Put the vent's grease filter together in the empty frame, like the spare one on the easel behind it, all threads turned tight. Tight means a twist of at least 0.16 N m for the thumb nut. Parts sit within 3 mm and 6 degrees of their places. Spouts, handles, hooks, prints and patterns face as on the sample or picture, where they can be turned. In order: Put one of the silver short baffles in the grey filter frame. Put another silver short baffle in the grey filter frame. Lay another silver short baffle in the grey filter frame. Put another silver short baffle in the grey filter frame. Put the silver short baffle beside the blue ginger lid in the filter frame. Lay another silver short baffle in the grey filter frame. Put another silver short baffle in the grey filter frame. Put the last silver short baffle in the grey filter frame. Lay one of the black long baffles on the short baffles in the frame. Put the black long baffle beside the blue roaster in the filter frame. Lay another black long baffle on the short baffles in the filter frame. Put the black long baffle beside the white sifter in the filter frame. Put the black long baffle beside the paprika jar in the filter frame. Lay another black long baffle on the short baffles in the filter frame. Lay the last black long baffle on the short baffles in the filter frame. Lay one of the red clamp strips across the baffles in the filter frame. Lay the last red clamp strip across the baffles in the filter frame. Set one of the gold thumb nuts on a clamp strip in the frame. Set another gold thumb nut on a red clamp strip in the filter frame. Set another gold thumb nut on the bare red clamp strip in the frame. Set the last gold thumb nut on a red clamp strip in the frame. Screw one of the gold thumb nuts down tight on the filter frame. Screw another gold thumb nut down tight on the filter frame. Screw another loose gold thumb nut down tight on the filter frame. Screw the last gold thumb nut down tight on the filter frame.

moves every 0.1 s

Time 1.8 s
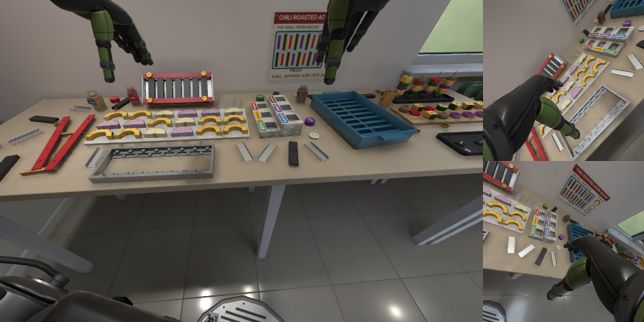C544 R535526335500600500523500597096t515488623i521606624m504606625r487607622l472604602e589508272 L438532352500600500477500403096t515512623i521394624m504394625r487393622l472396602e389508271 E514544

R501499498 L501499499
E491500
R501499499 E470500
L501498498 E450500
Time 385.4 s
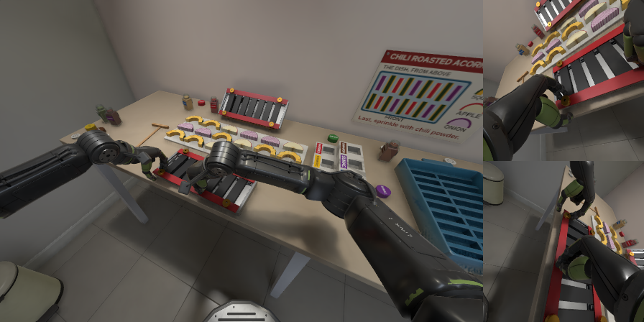C544 R465620339499600501424499564000t515548622i523546623m505547624r490543556l478542551e559587309 L426618355500600501472501404038t514478624i523426626m506424626r490460566l478461559e375571270 E500544

L517501520
L487500524
L467499515e496495495
L467498495t496499500e488492482
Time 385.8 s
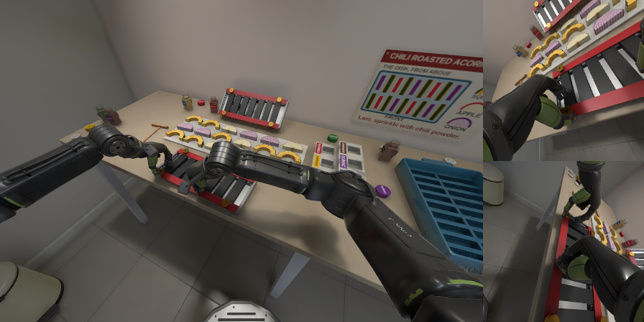C544 R464620339499600501424498564000t515548622i523546623m505547624r490543556l478542551e558587309 L424618362500600499472499404041t520484625i523428625m506428626r490460566l478461559e376572275 E500544

L482498479t494494499e486492477
L515500475t499498500
L539499484
L538501503
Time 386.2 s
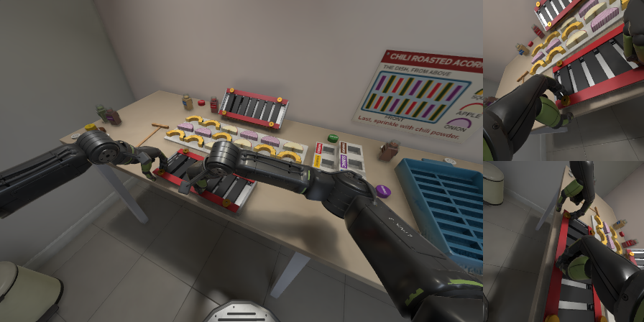C544 R465620338499600501424499564000t515548622i523546623m505547624r490543556l478542551e559587309 L427617355500600501472501404039t515478624i523426626m506423626r490460566l478461559e374571270 E500544

L517501521
L486499525
L467499515
L467499495
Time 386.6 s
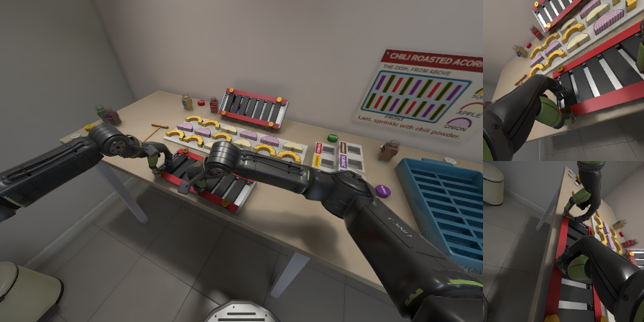C544 R464620339499600501424498564000t515548622i523546623m505547624r490543556l478542551e558587309 L424618362500600499472499404041t521484625i523428625m506428626r490460566l478461559e376572275 E500544

L481499479t493494499
L514499475
L538499484t500500499
L537500504t501501500e511503520
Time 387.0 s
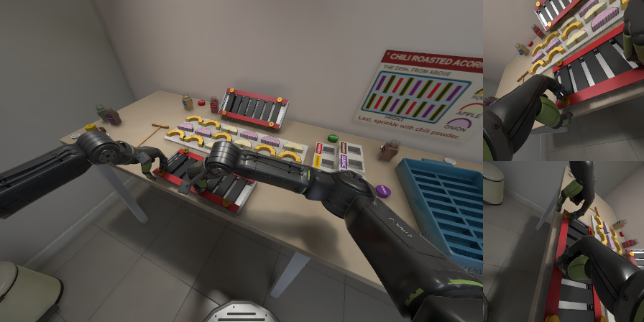C544 R465620338499600501424499564000t515548622i523546623m505547624r490543556l478542551e559587309 L426618355500600501473501404039t514478624i523426626m506423626r490460566l478461559e374571270 E500544

L518501521
L487499524
L468500516
L472499509
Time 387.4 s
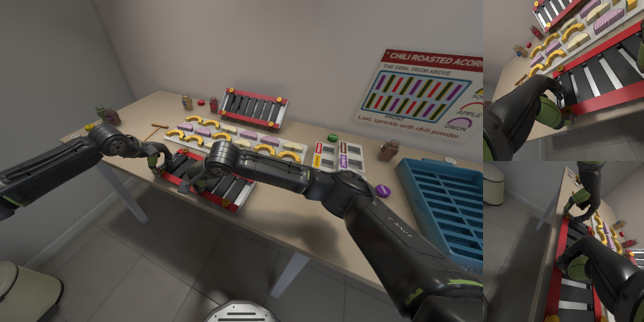C544 R464620339499600501424498564000t515548622i523546623m505547624r490543556l478542551e558587309 L424618362500600499472499404042t520485625i523428625m506428626r490460566l478461559e376571275 E500544

Lt494493499
Lt498497500
Lt500499500
hold
